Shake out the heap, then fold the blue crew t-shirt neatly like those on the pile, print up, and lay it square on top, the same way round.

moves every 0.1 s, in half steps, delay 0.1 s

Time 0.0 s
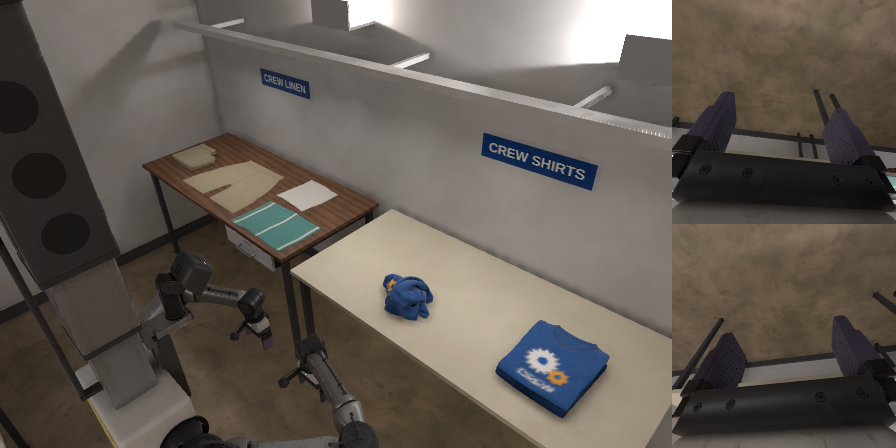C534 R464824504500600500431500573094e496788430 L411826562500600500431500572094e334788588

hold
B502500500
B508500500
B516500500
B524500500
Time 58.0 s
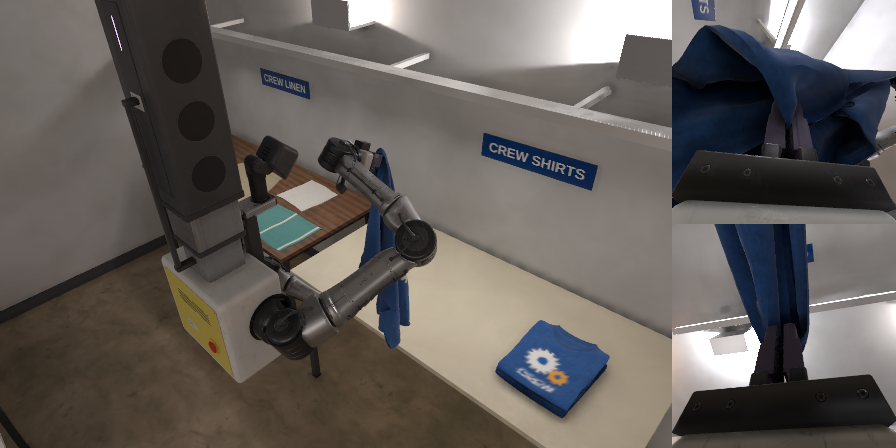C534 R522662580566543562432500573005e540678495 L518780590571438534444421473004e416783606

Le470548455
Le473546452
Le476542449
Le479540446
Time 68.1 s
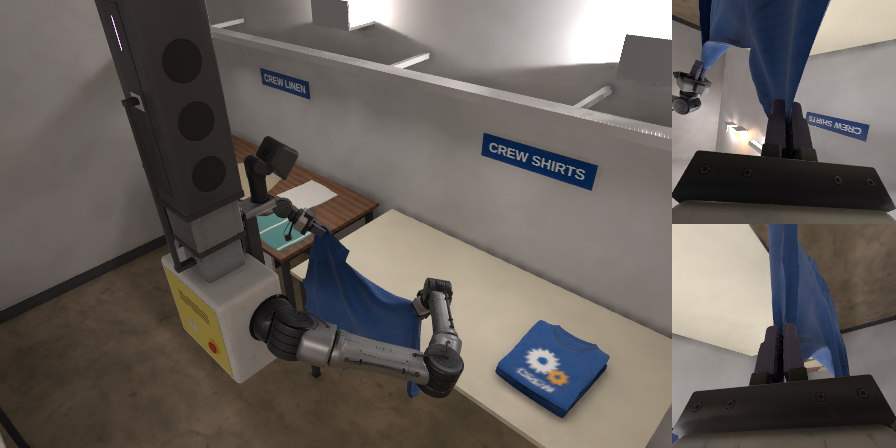C534 R554794553483591539408500460005e550746454 L471768643580557483520500598004e354734637

R487374486 L485374488
R493452492 L494452494
hold
hold
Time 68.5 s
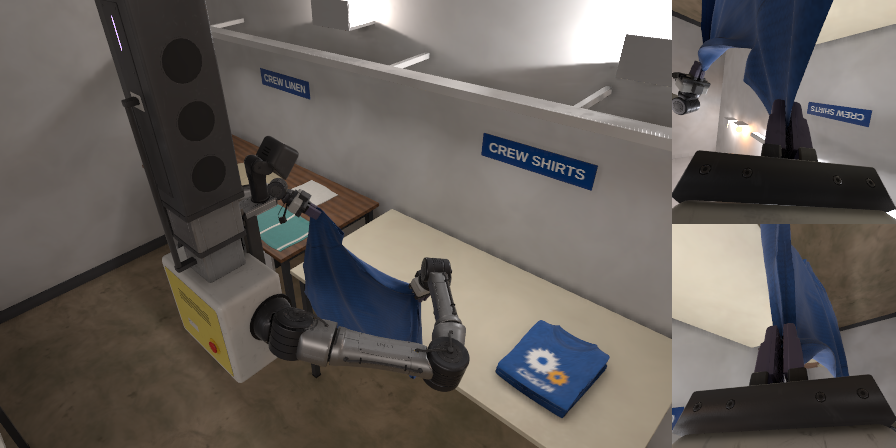C534 R552773550483591539408500460005e552737451 L469747640580557484520500598004e351727637

hold
hold
hold
R501500502
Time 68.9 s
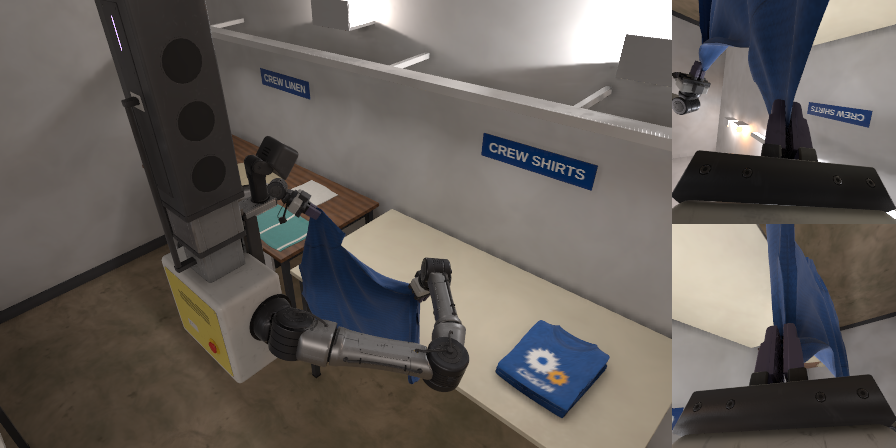C534 R552773550483591539408500460005e552737451 L469747640580557484520500598004e351727637

hold
hold
hold
hold
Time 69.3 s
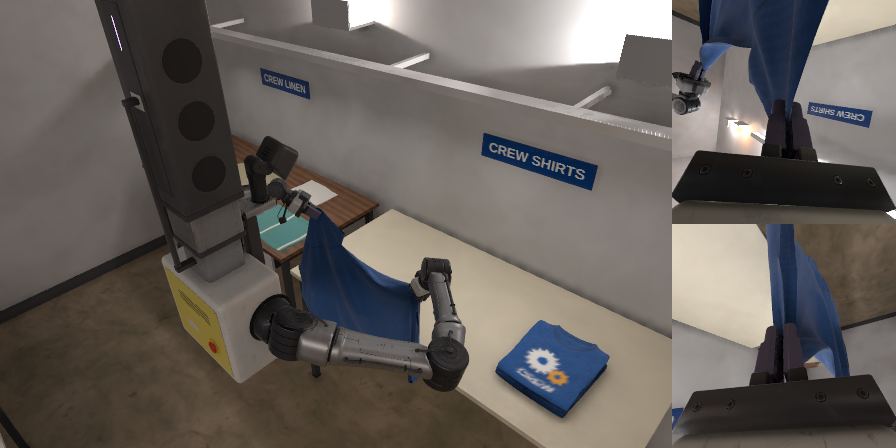C534 R552773550483591539408500460005e552737451 L469747640580557484520500598004e351727637

hold
hold
hold
hold
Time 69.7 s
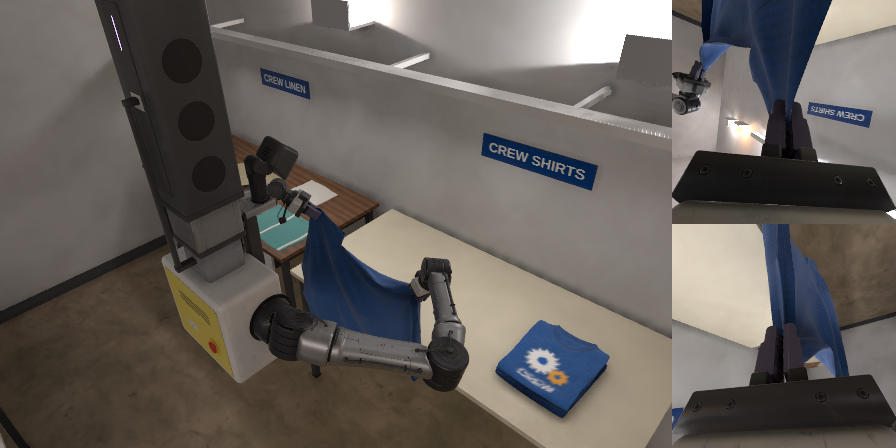C534 R552773550483591539408500460005e552737451 L469747640580557484520500598004e351727637

hold
hold
hold
hold
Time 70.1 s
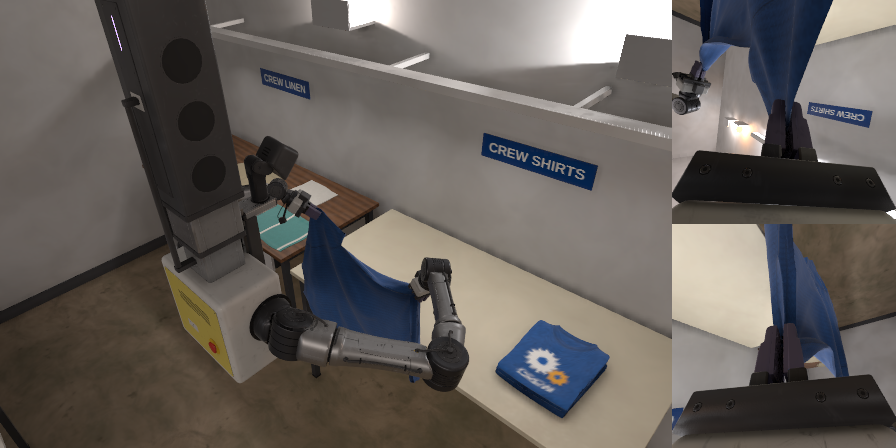C534 R552773550483591539408500460005e552737451 L469747640580557484520500598004e351727637

hold
hold
hold
hold
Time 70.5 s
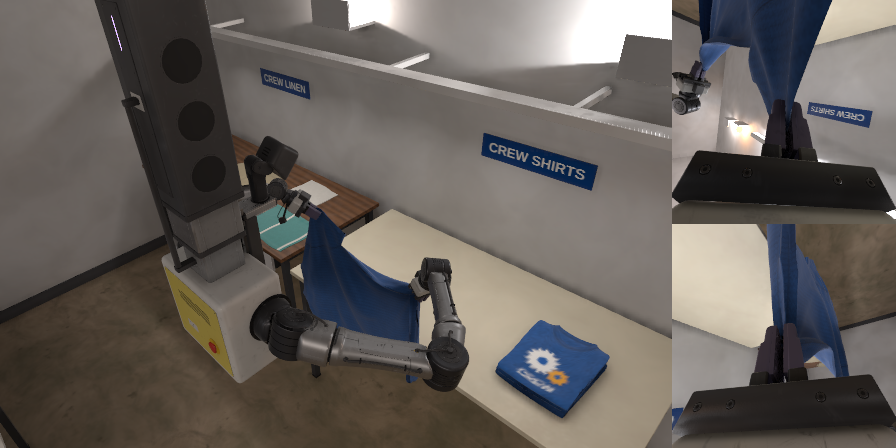C534 R552773550483591539408500460005e552737451 L469747640580557484520500598004e351727637

hold
hold
hold
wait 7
R500506500 L500506500
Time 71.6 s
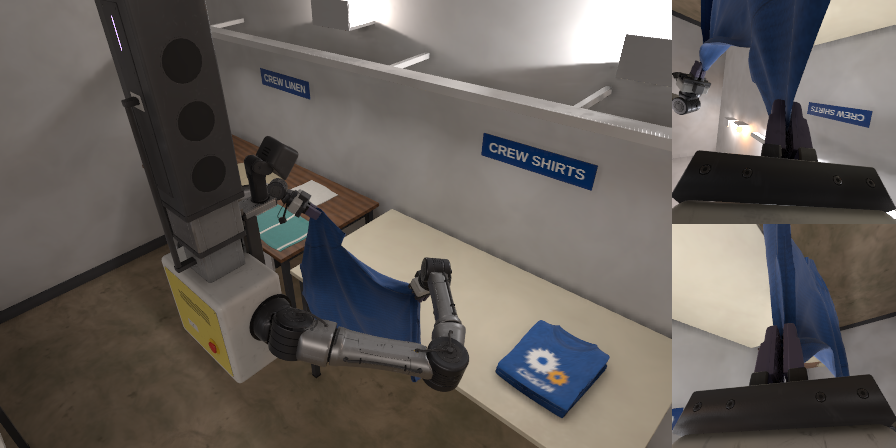C534 R552773550483591539408500460005e552737451 L469747640580557484520500598004e351727637

R500514500e500516500 L500514500e498510501
R500526500e500528500 L500524500e500524500
R500534500e500536500 L500532500e500536500
R500540500e500540500 L500540500e500540500
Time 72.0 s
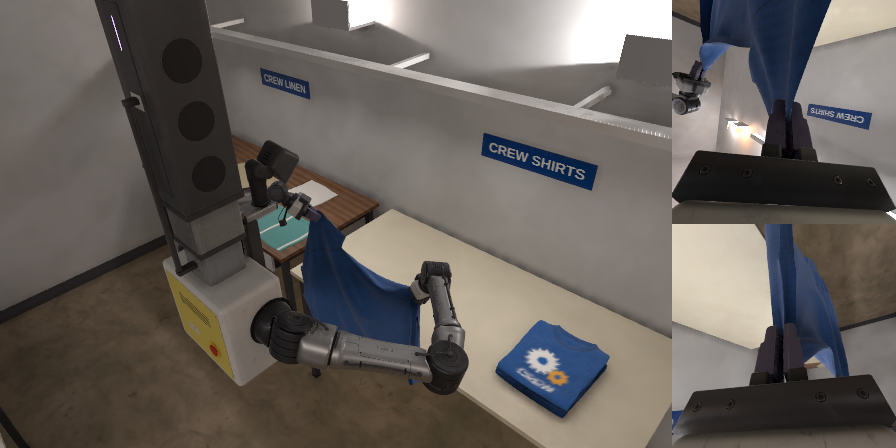C534 R552777550483591539408500460005e552740451 L469751640580557484520500598004e351730637

R500548500e500546500 L500550500e498546501
R500556500e500550500 L498554501e497550499
R500552500e500550500 L500552500e499550498
R500550500e500548500 L500548500e500548500
